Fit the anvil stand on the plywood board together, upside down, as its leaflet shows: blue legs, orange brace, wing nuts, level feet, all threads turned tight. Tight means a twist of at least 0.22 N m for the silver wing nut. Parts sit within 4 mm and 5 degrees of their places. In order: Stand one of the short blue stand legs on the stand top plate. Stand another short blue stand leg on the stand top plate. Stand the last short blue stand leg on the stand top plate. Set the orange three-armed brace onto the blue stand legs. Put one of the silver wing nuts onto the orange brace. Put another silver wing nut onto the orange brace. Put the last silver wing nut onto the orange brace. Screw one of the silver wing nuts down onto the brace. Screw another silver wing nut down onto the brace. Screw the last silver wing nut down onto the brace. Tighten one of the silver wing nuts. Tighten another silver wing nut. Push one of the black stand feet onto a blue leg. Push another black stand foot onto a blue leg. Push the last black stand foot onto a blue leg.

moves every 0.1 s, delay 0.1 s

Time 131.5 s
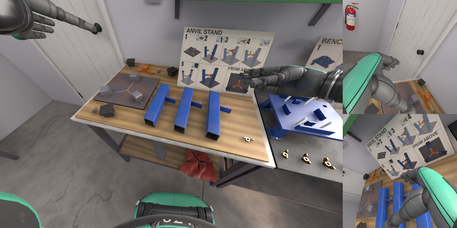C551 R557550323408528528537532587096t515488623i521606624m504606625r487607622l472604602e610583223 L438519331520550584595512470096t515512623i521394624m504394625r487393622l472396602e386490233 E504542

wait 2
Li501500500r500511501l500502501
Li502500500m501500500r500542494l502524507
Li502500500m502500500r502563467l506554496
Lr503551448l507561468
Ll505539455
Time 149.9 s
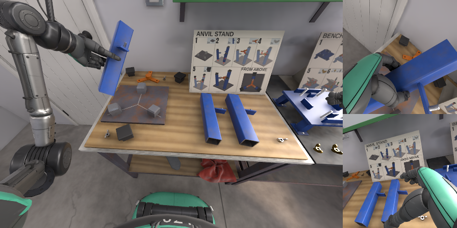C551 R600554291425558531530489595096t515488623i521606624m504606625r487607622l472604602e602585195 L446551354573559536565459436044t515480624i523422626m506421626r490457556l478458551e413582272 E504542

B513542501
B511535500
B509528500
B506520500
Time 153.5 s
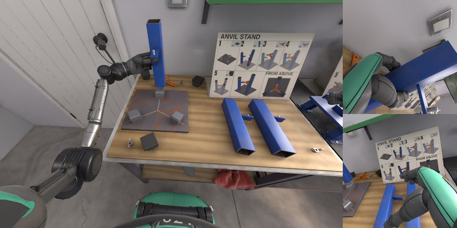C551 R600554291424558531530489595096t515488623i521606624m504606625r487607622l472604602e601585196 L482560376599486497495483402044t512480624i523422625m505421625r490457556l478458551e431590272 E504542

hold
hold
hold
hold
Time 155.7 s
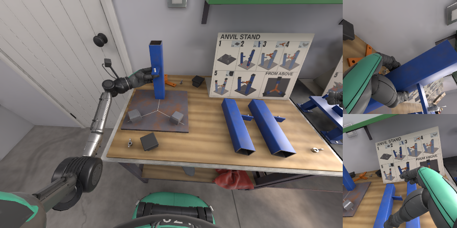C551 R600554291424558531530489595096t515488623i521606624m504606625r487607622l472604602e601585196 L481577372599489496494480402044t514480624i523422625m505421625r490457556l478458551e432595266 E504542

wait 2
Rr500499500
Ri501500500m501500500r500480501l501492504
Ri502500500m502500500r501448487l503463506
Ri502500500r502437457l507439486
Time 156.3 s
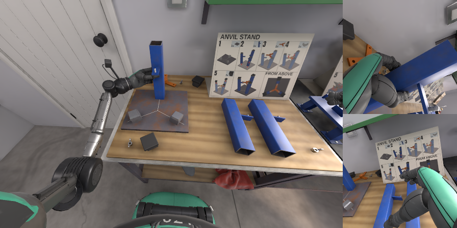C551 R600554291424558531530489595096t515488623i522606624m505606625r488594623l472599605e601585196 L481577372599490496494480402044t514480624i523422625m505421625r490457556l478458551e432595266 E504542

Rr502458447l506447460
Rr502486461l505474456 Lt510462486
Rr501499487l501496474
Rr500500498l500500492
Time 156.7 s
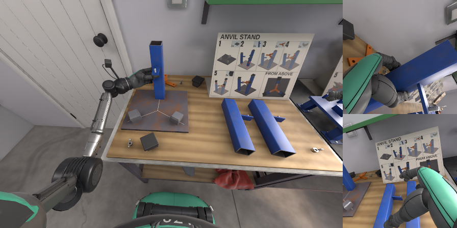C551 R600554291424558531530489595096t515488623i523606624m506606625r490540569l479538567e601585196 L481577372599490496494480402044t514480624i523422625m506421625r490457556l478458551e432595266 E504542

Rr500500498 L500497499
Rr500501497l500500498
Rr500500498
Rr500500499l500500498
Rr500500499l500500498
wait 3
Ri501498501 Lt509463487m500520494
Rt500502501i500497501m500499500l500500499 L500499499500500500500t504481496i499510499m500510498
Rt500508503i500494502m500496501r500500499l500501498 Lt500501500i500499500m500500501
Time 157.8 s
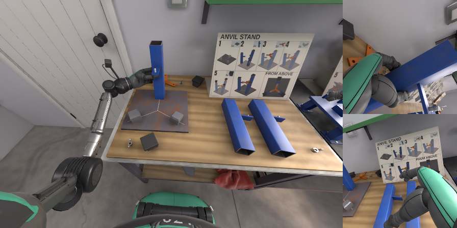C551 R600554291424558531530489595096t515488623i523605624m506606625r490540566l478539560e601585196 L481577372599490496494480402044t514480624i523422625m506421625r490457556l478458551e432595266 E504542

Rt500502501i500498501m500499501r500501500l500500499 Lm500499500
Rt500509502i500496501m500495500r500500499l501500499 Lt501501500i500499500m500499500
Rt500498499i500502499m500500499r500500501l501500501 Lt501501500i500499500m500498499
Lt501503500i500497500m500497500
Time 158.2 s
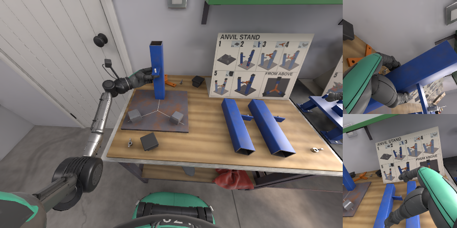C551 R600554291424558531530489595094t515493624i523600626m506604626r490540565l478539559e601585196 L481577372599489496494480402048t514482624i523420625m506419626r490457556l478458551e432595266 E504542

Lt501512500i500491500m500491500r500502503l500501501
Rt500498500 Li500490500r500502506l501502505
Lt500507500i500495500m501496500r500502506l500502504
Rt500501500m500499500 Lt500503500r500500503l501501506
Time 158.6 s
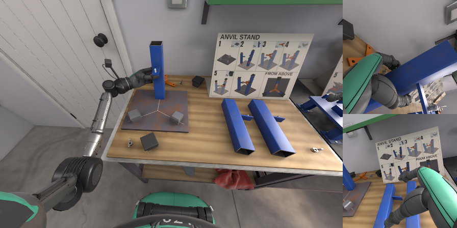C551 R600554291424558531530489595095t515491624i523599626m506604625r490540566l479539560e601585196 L481577372599490496494480402068t515493624i523410625m506410626r490459560l478460554e432595266 E504542

R499500502498500501500t500502501 L497500500500499500500t500502500r500500503l500501504
R498502505495501503500t500508502i500502500m500495501r500500499l500500499 L494500499500497501500r500500503l501501504
R496505509490502505500t500504500i501503499m500497500r499500500l500499500 L488500499499494502500t500502500i501499500m500499500l500500502
R495508514484502508500i500500499m500495500r499500500l500499500 L481499498499491502500r500500502
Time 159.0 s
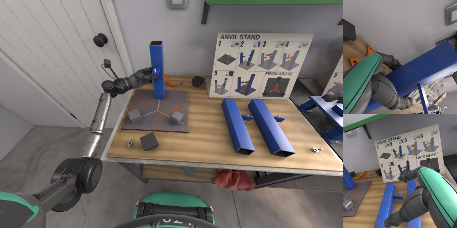C551 R600554292423557529531493595092t515494625i523599626m506602625r490540566l479539560e602584196 L480577372600490498496480402069t515495624i523411625m507411626r490460564l479461558e431595265 E504542

R493510518480504511500t500501499i500498499m500496500r500500501l500500501 L474497493500490503500i500499500
R492511520477506512500t499502500i500496500m500495500 L469495487500491505500
R490510520476508511500t499504500i500496500m501495500 L465492480501496507500
R489509519475509510500i500495500r500500499l500500499 L463490473502501508500
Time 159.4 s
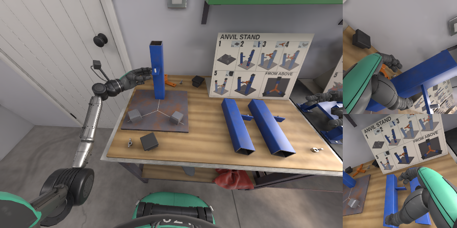C551 R596558299416552517534525591084t515497624i523598625m506596625r490540567l479539560e611575199 L469576369599496512511480403071t515496624i524410625m507410626r490460566l478461559e425598257 E504542

R489509518475511509500m500498500 L463488467503503509500
R490509517476513508500t500507501i500497501m500496500 L464487464503504510500
R490508515477514507500t501500500i501500500m500499500 L464486463503504510500
R490507514477515507500t500499500 L464485463502504510500
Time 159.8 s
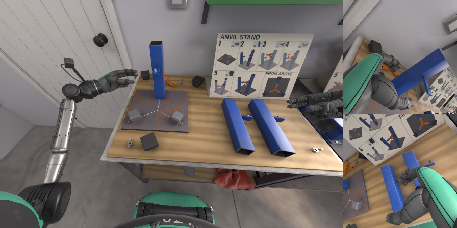C551 R591563308412545513542564565073t515503625i523592626m506591625r490540566l478539559e622560208 L452572354599511510511485402072t515496624i523410625m507410626r490460566l478461559e410596245 E504542

R490507513478517506500i500500499 L465484462502504511500
R491507512478518505500m500501500 L465484461503503511500
R491507511479519505500 L465484461503502511500
R491507509480520504500 L466484461503501512500
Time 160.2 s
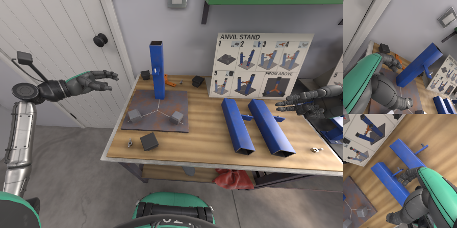C551 R586566314412543521547584528076t515501625i524592625m507592625r490540566l478539559e627548216 L437566337596527507510490401072t515496624i523410625m507410626r490460566l478461559e400592233 E504542

R491507508481521504500 L467484460504500512500
R491506508481521504500 L468485459505500511500
R492506507482521504500 L468485458505499511500
R492506506482522504500 L468486458505497512500
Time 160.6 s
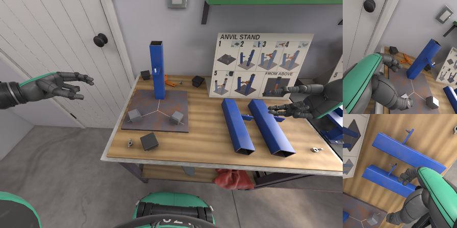C551 R583569318418545535544589488076t515501625i524592625m507592625r490540566l478539559e629537223 L423560320590543511513498401072t515496624i523410625m507410626r490460566l478461559e398590222 E504542

R492506505482523504500 L470487460506497511500
R492507504483523503500 L474489464506497510500
R492507504483522503500 L480492471505497508500
R492507503483523503500 L486495480503498505500
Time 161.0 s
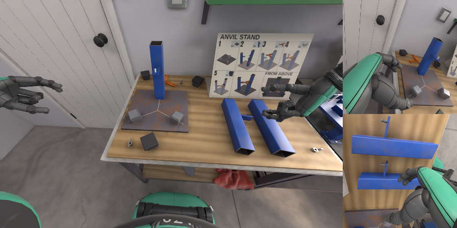C551 R580572321428551547532584456076t515501625i524592625m507592625r490540566l478539559e628530228 L412556306582554519518507402072t515496624i523410625m507410626r490460566l478461559e400591215 E504542

R492507503484523503500e497487515 L492497490
R492507503484523503500 L497499496500501501500
R492507502483523503500
R493506502484523503500
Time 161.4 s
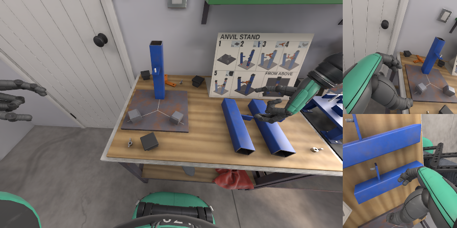C551 R577576322443561555508571430076t515501625i524592625m507592625r490540566l478539559e627522234 L408554300578558522520511403072t515496624i523410625m507410626r490460566l478461559e401591213 E504542

R493506501484523502500
R493506501483523502500
R493506502483523502500
R493507502483523501500
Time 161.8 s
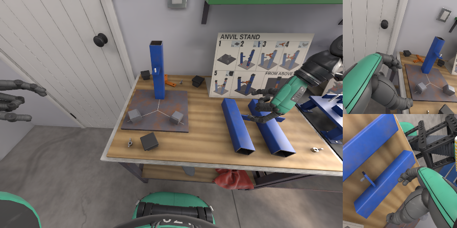C551 R574579323463575554475548416076t515501625i524592625m507592625r490540566l478539559e623515243 L408554300578558522519511403072t515496624i523410625m507410626r490460566l478461559e401591213 E504542

R493506501483522501500
R493505501483522501500e493495515
R494506502483523500500
R495506502483523500500
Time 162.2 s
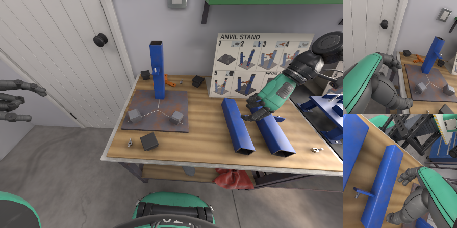C551 R571583323479588542446526420076t515501625i524592625m507592625r490540566l478539559e619512251 L408554300578558522519511403072t515496624i523410625m507410626r490460566l478461559e401591213 E504542

R495505502483522499500
R495505502483522499500
R495505503483522499500
R496504504483522498500
